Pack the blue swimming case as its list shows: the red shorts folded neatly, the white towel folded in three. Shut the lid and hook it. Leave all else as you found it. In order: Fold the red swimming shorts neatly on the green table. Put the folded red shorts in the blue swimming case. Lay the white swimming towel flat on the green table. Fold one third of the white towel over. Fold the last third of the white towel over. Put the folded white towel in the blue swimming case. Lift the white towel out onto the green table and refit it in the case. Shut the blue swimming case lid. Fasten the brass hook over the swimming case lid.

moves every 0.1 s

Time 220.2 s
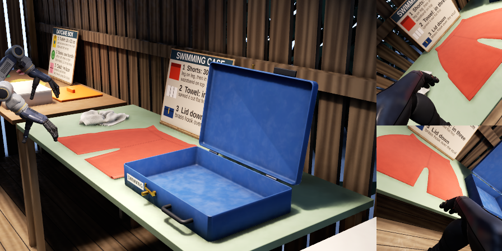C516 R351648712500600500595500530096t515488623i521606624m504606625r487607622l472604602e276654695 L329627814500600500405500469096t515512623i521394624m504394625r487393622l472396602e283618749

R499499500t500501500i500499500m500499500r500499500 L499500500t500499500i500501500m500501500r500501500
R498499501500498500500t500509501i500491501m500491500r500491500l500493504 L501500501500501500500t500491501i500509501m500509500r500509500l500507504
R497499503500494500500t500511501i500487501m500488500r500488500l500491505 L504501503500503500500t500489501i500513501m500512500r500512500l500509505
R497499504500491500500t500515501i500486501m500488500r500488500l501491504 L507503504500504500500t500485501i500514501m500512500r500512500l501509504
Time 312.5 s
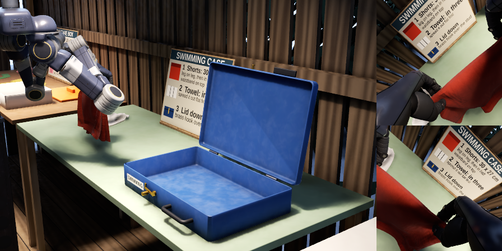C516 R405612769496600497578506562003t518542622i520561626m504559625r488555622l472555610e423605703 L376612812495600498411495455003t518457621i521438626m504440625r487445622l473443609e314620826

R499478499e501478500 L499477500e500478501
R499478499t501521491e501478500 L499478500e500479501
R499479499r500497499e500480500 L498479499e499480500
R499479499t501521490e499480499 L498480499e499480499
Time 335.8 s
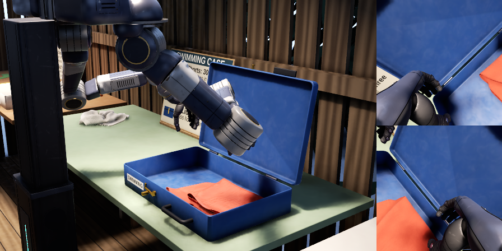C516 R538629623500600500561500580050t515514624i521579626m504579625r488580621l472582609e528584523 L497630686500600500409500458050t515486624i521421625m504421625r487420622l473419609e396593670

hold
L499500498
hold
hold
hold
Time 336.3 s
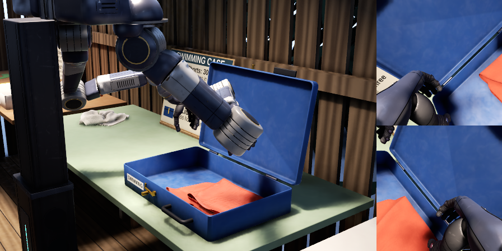C516 R538630623500600500561500580050t515514624i521579626m504579625r488580621l472582609e528584523 L498630685500600500409500458050t515486624i521421625m504421625r487420622l473419609e396594669

hold
B500503500
B500508500
B500513500
B500516500
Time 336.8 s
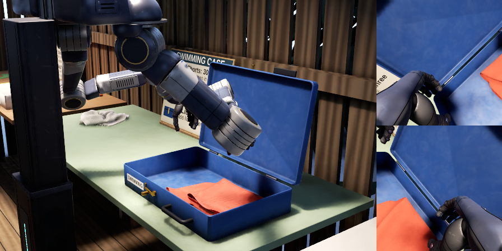C516 R537630624500600500561500579050t515514624i521579626m504579625r488580621l472582609e526584525 L497630687500600500409500458050t515486624i521421625m504421625r487420622l473419609e395594672

B501520500
B501524500
R499500500 B500528500
B500532500
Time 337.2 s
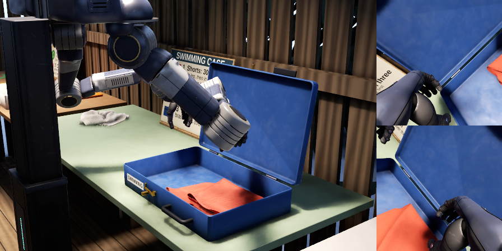C516 R531630634500600500561500580050t515514624i521579626m504579625r488580621l472582609e520584534 L490630696500600500409500458050t515486624i521421625m504421625r487420622l473419609e389593681

B501536501
B501539501
B501542500
B501545500
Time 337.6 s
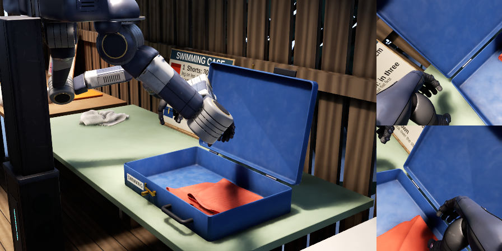C516 R521630648500600500561500580050t515514624i521579626m504579625r488580621l472582609e511584548 L481630711500600500409500458050t515486624i521421625m504421625r487420622l473419609e380593695

B501548500
B501551500
B501554500
B501557501
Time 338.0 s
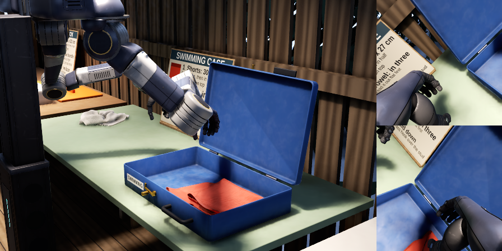C516 R509630667500600500561500580050t515514624i521579626m504579625r488580621l472582609e499584567 L468630730500600500409500458050t515486624i521421625m504421625r487420622l473419609e367593714

B501559501
B501561500
B501563500
B501564500
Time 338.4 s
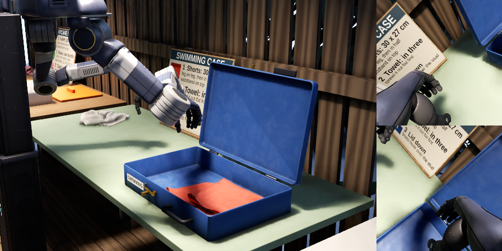C516 R494630690500600500560500580050t515514624i521579626m504579625r488580621l472582609e484584590 L453630752500600500409500458050t515486624i521421625m504421625r487420622l473419609e352593736

B501565501
B501567501
B502568500
B502568500
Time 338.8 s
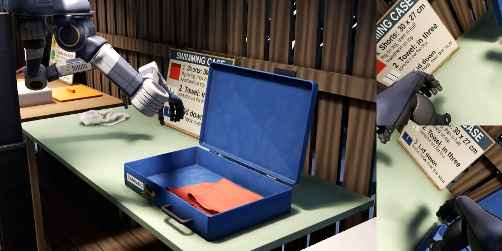C516 R479630711500600500560500580050t515514624i521579626m504579625r488580621l472582609e467584615 L439630774500600500409500458050t515486624i521421625m504421625r487420622l473419609e335594761

B501569501
B501569501
B501569500
L499499499 B501568500
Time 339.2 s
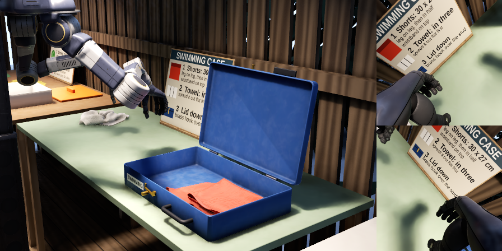C516 R460630740500600500560500580050t515514624i521579626m504579625r488580621l472582609e450584640 L419630803500600500409500458050t515486624i521421625m504421625r487420622l473419609e318593786

B502568500
B502567500
B501566501
B501565501
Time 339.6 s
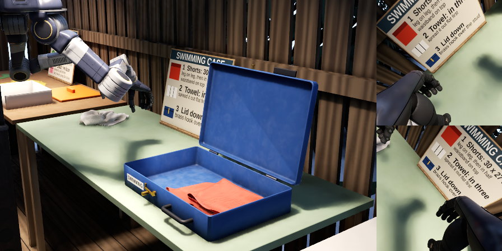C516 R444630766500600500560500580050t515514624i521579626m504579625r488580621l472582609e434584665 L403630828500600500409500458050t515486624i521421625m504421625r487420622l473419609e302593811

B501564500
B501562500
B501559501
B501557501
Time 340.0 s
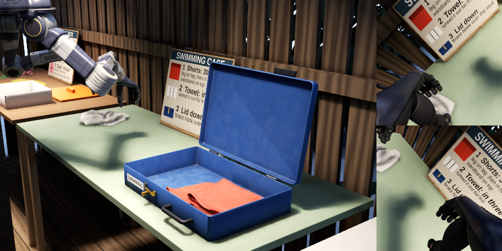C516 R428630789500600500560500580050t515514624i521579626m504579625r488580621l472582609e419584688 L387630851500600500409500458050t515486624i521421625m504421625r487420622l473419609e286593834

B501555500
B501552500
B501549500
B501546500
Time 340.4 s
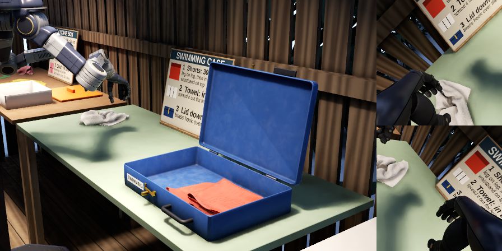C516 R415630808500600500560500580050t515514624i521579626m504579625r488580621l472582609e406584708 L374630871500600499409500458050t515486624i521421625m504421625r487420622l473419609e273593853

B501543500
B501540500
B501537500
B501533500
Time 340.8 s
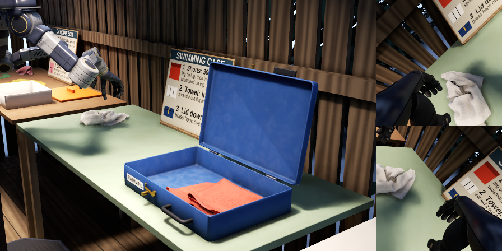C516 R405630823500600500560500580050t515514624i521579626m504579625r488580621l472582609e395584723 L364630886500600500409500458050t515486624i521421625m504421625r487420622l473419609e263593869

B501529501
B500525501
B500522500
B500518500
